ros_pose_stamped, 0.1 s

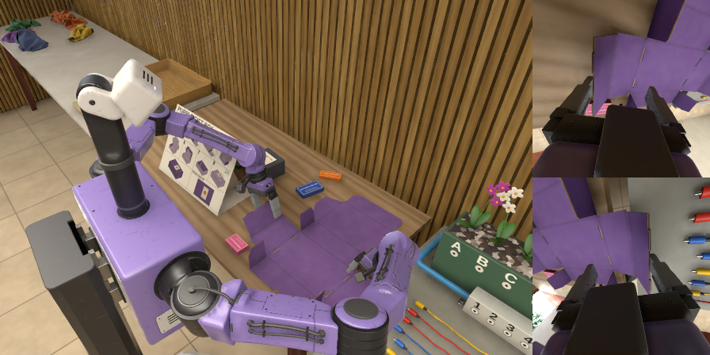R 535 -279 104, -3 33 -94, 9 -94 -34, 94. L 494 132 103, 3 -33 -94, 10 -94 33, 94. Base. Camera -69 -674 1043, 45 64 -63, 80 -59 -3
right_pose: {position: {x: 0.5347, y: -0.2790, z: 0.1037}, orientation: {x: -0.984, y: -0.047, z: 0.007, w: 0.170}}
right_gripper: {position: 0.0940}
left_pose: {position: {x: 0.4939, y: 0.1320, z: 0.1028}, orientation: {x: 0.984, y: 0.050, z: 0.007, w: 0.169}}
left_gripper: {position: 0.0940}
base: {forward: 0.0000, left: 0.0000, turn_left: 0.000}

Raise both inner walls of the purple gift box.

right_pose: {position: {x: 0.5300, y: -0.2368, z: 0.1419}, orientation: {x: -0.984, y: -0.048, z: 0.008, w: 0.173}}
left_pose: {position: {x: 0.4978, y: 0.0897, z: 0.1410}, orientation: {x: 0.984, y: 0.050, z: 0.008, w: 0.173}}
base: {forward: -0.0001, left: 0.0000, turn_left: 0.000}
